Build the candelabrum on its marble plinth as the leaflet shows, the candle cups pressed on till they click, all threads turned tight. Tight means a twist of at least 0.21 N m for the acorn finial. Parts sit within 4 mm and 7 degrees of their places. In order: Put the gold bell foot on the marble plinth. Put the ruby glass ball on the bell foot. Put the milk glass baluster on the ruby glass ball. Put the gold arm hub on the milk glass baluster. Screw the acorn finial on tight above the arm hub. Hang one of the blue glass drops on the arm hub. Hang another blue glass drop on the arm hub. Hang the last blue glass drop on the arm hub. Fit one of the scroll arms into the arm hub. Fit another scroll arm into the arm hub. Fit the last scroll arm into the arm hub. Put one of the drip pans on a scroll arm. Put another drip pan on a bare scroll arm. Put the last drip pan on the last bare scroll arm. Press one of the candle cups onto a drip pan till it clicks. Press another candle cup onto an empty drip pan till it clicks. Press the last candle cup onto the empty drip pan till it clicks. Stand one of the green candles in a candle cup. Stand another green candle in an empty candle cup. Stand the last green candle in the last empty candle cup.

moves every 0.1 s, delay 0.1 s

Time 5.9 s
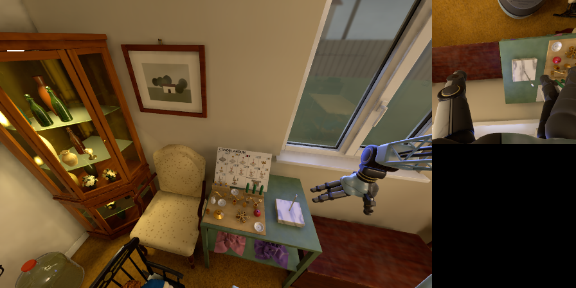C535 R648661356500600500406500534152t500407676i530625657m500590678r470625657e605524272 E520535

hold
hold
hold
E488509
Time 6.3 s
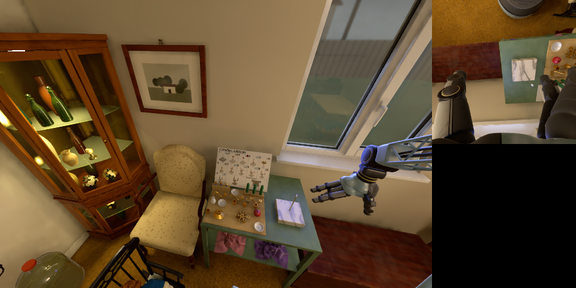C535 R648661356500600500406500534152t500407676i530625657m500590678r470625657e605524272 E520535

E462528
E429551
E406567
E403569
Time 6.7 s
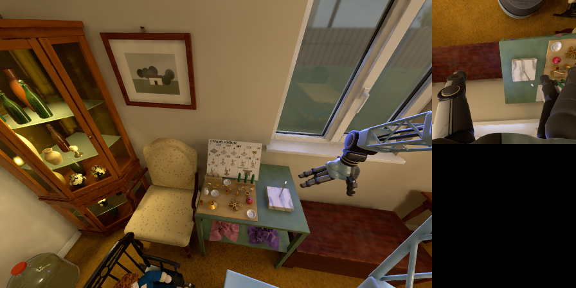C539 R633659371500600500403500524152t500407676i530625657m500590678r470625657e600523283 E514539

E424555
hold
hold
hold
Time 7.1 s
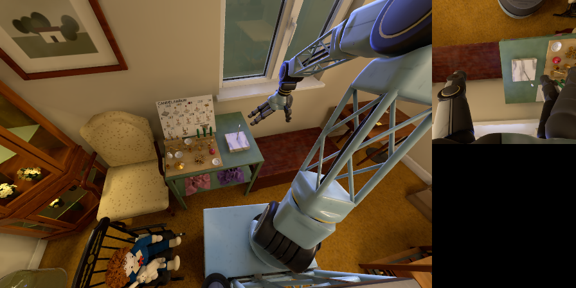C554 R578654409500600500401500490152t500407676i530625657m500590678r470625657e576518315 E494553

hold
hold
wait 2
R492496498500501500500t500503500m500497500
R482493496500502500500t500507500m500493500
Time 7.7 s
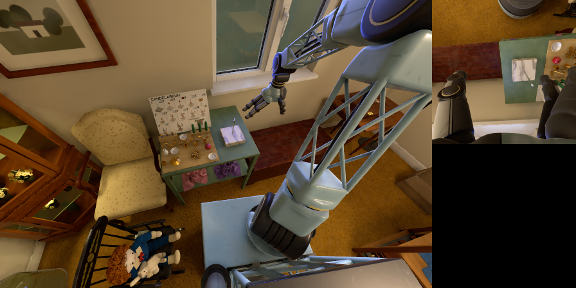C555 R574654411500600500401500487152t500407676i530625657m500590678r470625657e574518317 E493554

R468496493501505500500t500510500m500491500
R459504491502508500500t500511500m500490500
R454512490502513500500t500510499m500490499
R454514490503517500500t500508499m500489499
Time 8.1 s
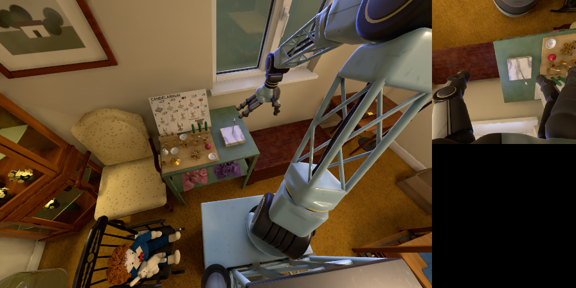C555 R563653409500600502400500494139t500417676i530625657m500580679r470625657e569516315 E493554

R455515490504520500500t500507499m500490499
R458515490505522500500t500506500m500490500
R460515490505524500500t500507500m500489500
R461515491505525500500t500507500m500489500
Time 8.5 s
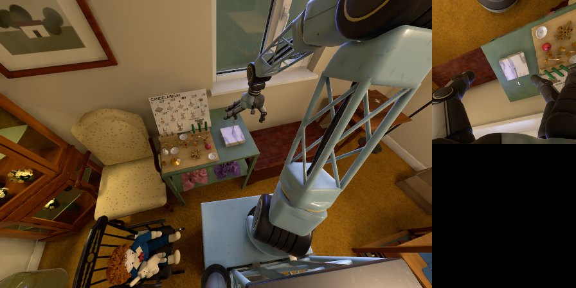C555 R545659405502600507402500521117t500426676i530625657m500567678r470625657e560514315 E493554

R462515492504524499500t500508500m500488500
R465515492504522498500t500509500m500488500
R467514493504521498500t500509500m500488500
R467514493504521498500t500509500m500488500
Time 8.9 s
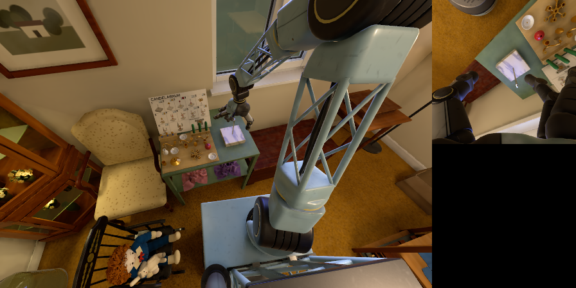C555 R530666402506599511415500552096t500434676i530625657m500553678r470625657e550515317 E493554

R467514493503521498500t500509500m500489500
R467515493503521497500t500509500m500488500
R468514493503521497500t500509500m500490500
R466515492503522496500t500509500m500495500
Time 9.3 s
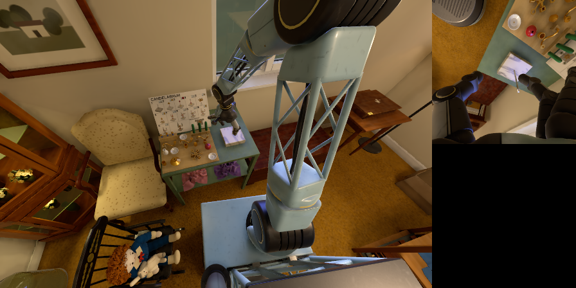C555 R517671400513598513434499575072t500444676i530625657m500540678r470625657e538517320 E493554

R465516493503523496500t500511500m500496500
R462517493503523496500t500512500
R462518492502524496500t500512500
R462518493502525495500t500501500m500498500
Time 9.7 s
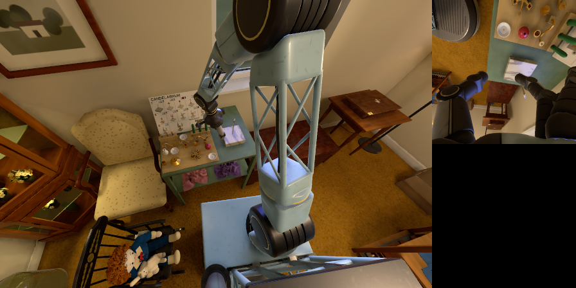C555 R503678397522597511461498592055t500455676i530625657m500533678r470625657e524521325 E493554

R461519493501525495500t500506498i500496503m500488497r500496503
R461519493501525495500t500502500i500501500m500500501r500501500
R462519493501525495500t500505500i500501499m500502501r500501499e465525516
R463518493500525495500m500506502
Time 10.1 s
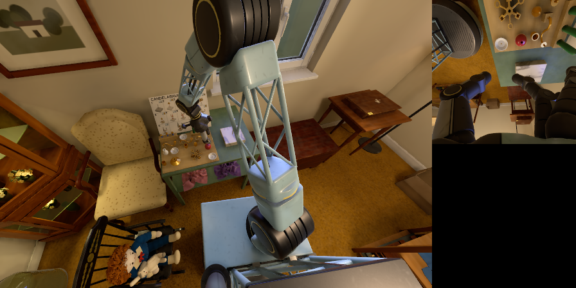C555 R488685394531595503495498600041t500462675i530622659m500526677r470622659e507530331 E493554

R462519493499524496500t500503500m500503500
R462519494499524496500
R463520494499524496500
R463520494498525495500
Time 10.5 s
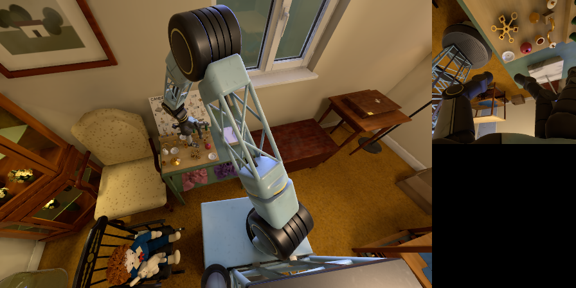C555 R472692391536593491530498595044t500465676i530625657m500532678r470625657e494541337 E493554

R464520494498525496500
R463521494498525496500
R464521494497524497500
R463523493497523497500
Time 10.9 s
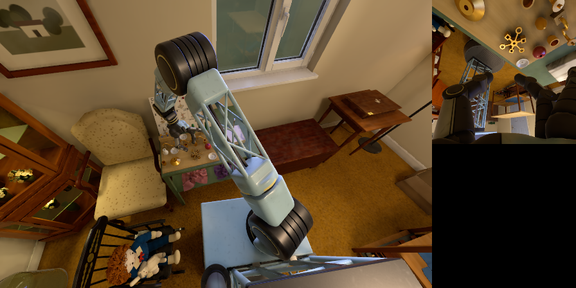C555 R458700388536590476561497579044t500465676i530625657m500532678r470625657e483554343 E493554

R462524493497521498500
R460527492497518498500
R460529492498515499500
R464530493499511500500
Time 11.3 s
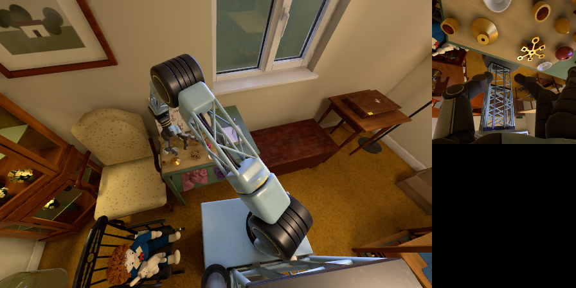C555 R442710385531587462581496558044t500465676i530625657m500533678r470625657e474568349 E493554

R470528494499506501500
R481523496
R491518498500501501500
R498510499
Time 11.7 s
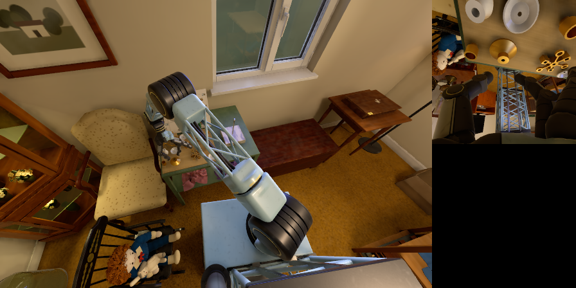C555 R429721382528586457587497549044t500465676i530625657m500533678r470625657e467581351 E493554

R500505500
R500502501
R500501500
hold
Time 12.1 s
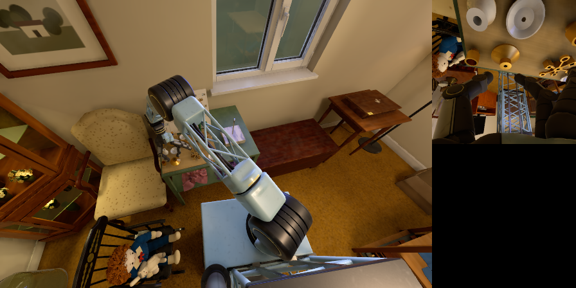C555 R429724382527586457587497549044t500465676i530625657m500533678r470625657e467584351 E493554

hold
hold
R502509502
R503517504t500501500m500498500
R503521504500500501500t500505500m500495500
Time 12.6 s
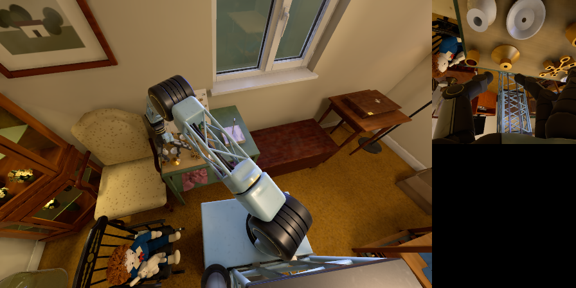C555 R429725382527587458587497549044t500465676i530625657m500533678r470625657e467584352 E493554

R501518502t500508500m500492500
R501511500t500511500m500490500
Rt500503499i500499501m500496499r500499501
R500500500501500500500t500509497i500495504m500486495r500495505
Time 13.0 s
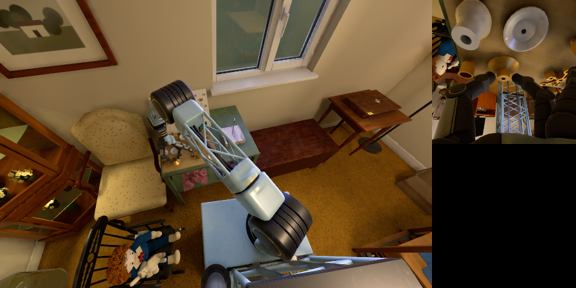C555 R429733383526587457587498549031t500471676i530625657m500525678r470625657e466589354 E493554

Rt500501500i500501500m500499500r500501500
R500499500t500498501i500501499m500502502r500501499
Rt500506499i500499501m500492498r500500499
Rt500514495i500493506m500478491r500496504
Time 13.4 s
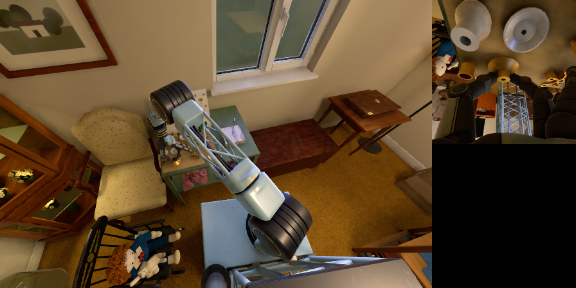C555 R429733383526587458587497549025t500474675i530624658m500522678r470624658e466589353 E493554

Rt500522491m500469485r500493506
Ri500492506r500493506
Ri500492506m500471487r500492506
Rt500520493i500492506r500493505
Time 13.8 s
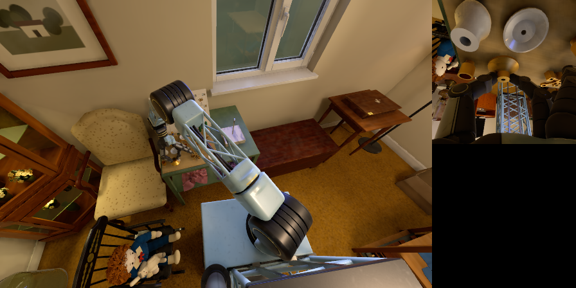C555 R429733383526587458587497549020t500476675i530617663m500519677r470616664e466589353 E493554

Ri500492505r500495504
Ri500492505r500495503
Ri500492505r500497502
Ri500492505m500470486r500499500
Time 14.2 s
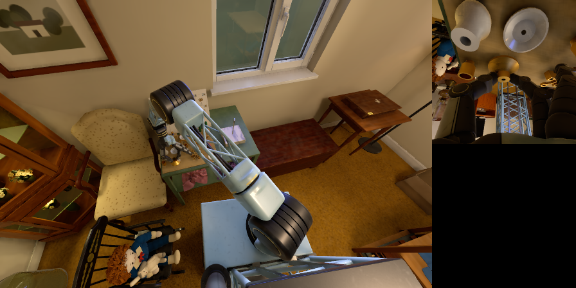C555 R429733383526587458587497549019t500477675i530607670m500519677r470609670e466589353 E493554

hold
hold
R501499501
hold
